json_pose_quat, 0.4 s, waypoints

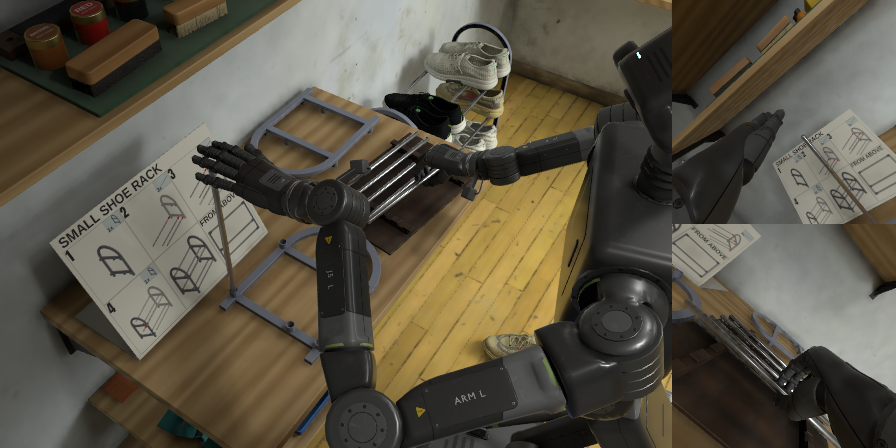R 376 -437 59, 40 -17 -90, 87 -22 44, 6, tips 16 37 124, 21 60 126, 4 58 125, -12 55 122, -27 55 109. L 590 60 391, 54 -16 -83, -79 24 -56, 30, tips 55 -104 75, 27 -144 96, 5 -154 102, -18 -145 98, -39 -120 89. Base. Camera 195 765 1170, 22 -65 -73, -95 -32 0
{"right": {"position": [0.376, -0.437, 0.059], "rotation": [0.197, 0.774, 0.591, 0.111], "gripper": 0.006, "thumb": [0.016, 0.037, 0.124], "index": [0.021, 0.060, 0.126], "middle": [0.004, 0.058, 0.125], "ring": [-0.012, 0.055, 0.122], "little": [-0.027, 0.055, 0.109]}, "left": {"position": [0.590, 0.060, 0.391], "rotation": [0.176, -0.572, 0.766, -0.235], "gripper": 0.030, "thumb": [0.055, -0.104, 0.075], "index": [0.027, -0.144, 0.096], "middle": [0.005, -0.154, 0.102], "ring": [-0.018, -0.145, 0.098], "little": [-0.039, -0.120, 0.089]}, "base": [0.000, 0.000, 0.000]}

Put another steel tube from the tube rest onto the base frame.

{"right": {"position": [0.424, -0.314, 0.129], "rotation": [0.085, 0.782, 0.576, 0.224], "gripper": 0.000, "thumb": [0.016, 0.052, 0.119], "index": [0.020, 0.050, 0.123], "middle": [0.004, 0.055, 0.124], "ring": [-0.012, 0.052, 0.121]}, "left": {"rotation": [0.175, -0.572, 0.766, -0.235], "middle": [0.005, -0.153, 0.103], "little": [-0.040, -0.123, 0.086]}}
